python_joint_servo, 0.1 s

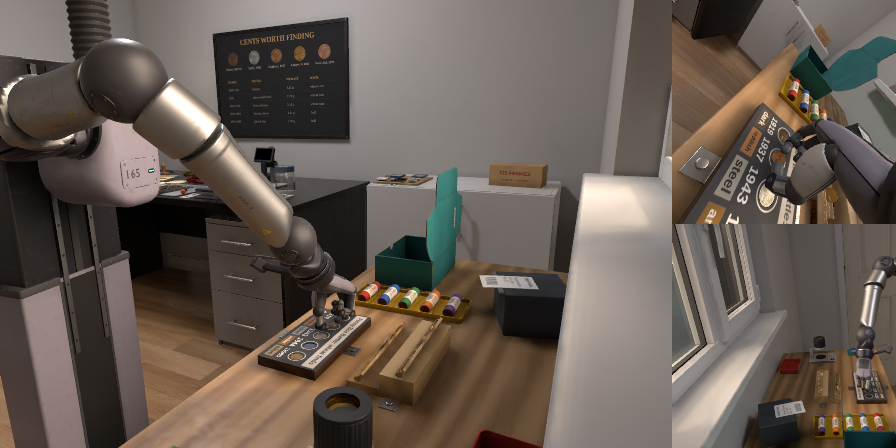R joints 105 19 35 94 -22 -7 -59, 483 19 775, 1 0 -100, 35 94 0, 7, tips 15 26 90, 15 52 92, 5 38 54, -9 35 49. Torso joints 749. Base. Camera 750 -662 1130, -35 91 -23, 94 35 -2
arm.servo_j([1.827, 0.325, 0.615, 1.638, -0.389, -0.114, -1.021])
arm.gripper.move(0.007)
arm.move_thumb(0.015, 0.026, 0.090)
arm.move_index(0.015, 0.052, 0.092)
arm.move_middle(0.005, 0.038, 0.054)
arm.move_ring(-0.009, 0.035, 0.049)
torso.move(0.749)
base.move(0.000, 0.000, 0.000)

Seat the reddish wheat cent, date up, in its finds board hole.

arm.servo_j([1.827, 0.325, 0.615, 1.639, -0.389, -0.114, -1.021])
arm.gripper.move(0.003)
arm.move_thumb(0.015, 0.028, 0.089)
arm.move_index(0.015, 0.050, 0.091)
arm.move_middle(0.005, 0.037, 0.055)
arm.move_ring(-0.008, 0.035, 0.049)
